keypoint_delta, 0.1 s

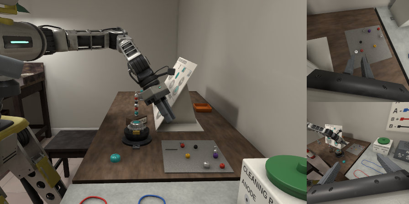R -199 34 287, 71 38 59, 67 -9 -74, 110. L 59 251 705, 51 82 -25, -44 0 -90, 20. Base. Camera 346, 0 27 96, 100 0 0

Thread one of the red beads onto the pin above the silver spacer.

R500499500500501500500500500 L528535472492500492497500489 B500500500
